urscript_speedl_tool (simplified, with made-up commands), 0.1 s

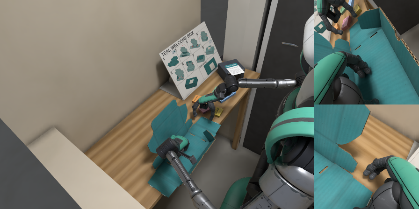R 126 872 766, -13 95 -28, -89 1 45, 65, tips 15 7 124, 24 87 125, 7 87 125, -10 40 66, -21 39 60. L -4 892 567, -9 99 7, -52 1 -85, 50, tips 15 -14 124, 24 -80 125, 6 -80 126, -10 -40 66, -21 -39 60. Base. Camera 910, -9 70 71, 99 13 0

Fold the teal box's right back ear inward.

right: speedl(in_tool([0.091, 0.047, 0.061, -0.01, 0.08, 0.01]), a=5)
right: rq_move(82)
right: set_thumb([0.000, 0.000, 0.000])
right: set_index([0.000, 0.000, 0.000])
right: set_middle([0.000, 0.000, 0.000])
right: set_ring([0.000, 0.000, 0.000])
right: set_little([0.000, 0.000, 0.000])
left: speedl(in_tool([0.000, 0.000, 0.000, 0.00, 0.00, 0.00]), a=5)
left: rq_move(161)
left: set_thumb([0.000, 0.000, 0.000])
left: set_index([0.000, 0.000, 0.000])
left: set_middle([0.000, 0.000, 0.000])
left: set_ring([0.000, 0.000, 0.000])
left: set_little([0.000, 0.000, 0.000])
set_base([0.000, 0.000, 0.00])
